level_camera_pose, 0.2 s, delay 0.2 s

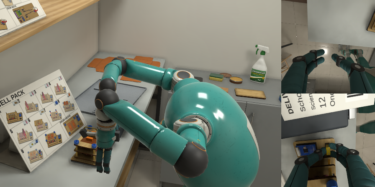R -93 817 1333, 5 100 -4, 95 -6 -31, 4, tips 0 -11 144, 12 9 146, -12 10 146. L -75 687 934, 0 100 0, 14 0 99, 17, tips 0 18 145, 12 -17 146, -12 -17 147. Base. Camera 858, 2 41 91, 100 -6 0
R477704583505600496595494469004t500500500i500500500m500500500 L481672484500600500514500599017t500500500i500500500m500500500 B500500500

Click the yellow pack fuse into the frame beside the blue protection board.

R477707583505600496595494469000t500522488i500480490m500482492 L481672484500600500514500599018m500501500
